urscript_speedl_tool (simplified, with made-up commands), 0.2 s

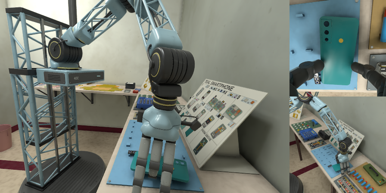R 46 274 348, -5 100 8, -17 7 -98, 58, tips 0 -42 165, 30 112 167, 0 39 167, -30 108 170. Camera 314, 1 22 97, 100 -6 0

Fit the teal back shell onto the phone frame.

speedl(in_tool([-0.033, -0.151, -0.044, 0.00, 0.03, -0.05]), a=5)
rq_move(184)
set_thumb([0.000, 0.000, 0.000])
set_index([0.000, -0.015, 0.010])
set_middle([0.000, 0.000, 0.000])
set_ring([0.000, -0.008, 0.005])
